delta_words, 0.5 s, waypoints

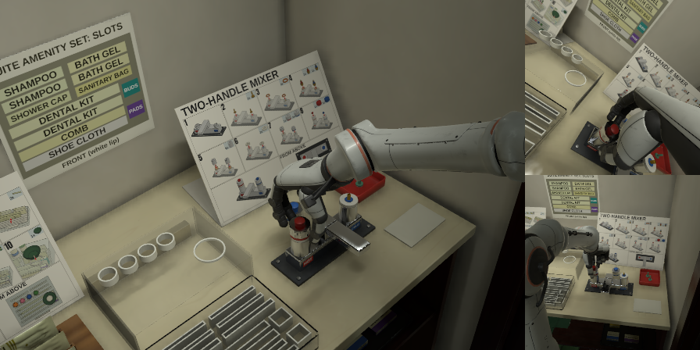R 32 845 844, 1 100 -1, -66 1 75, 58, tips 21 27 176, 34 106 178, 9 106 178, -14 57 92, -31 56 81. Base. Camera 964, -4 64 77, 100 6 0

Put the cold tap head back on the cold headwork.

R left 1 up 41 away 13 close 1t500500500m500500500r499501502l501499503 B500500500
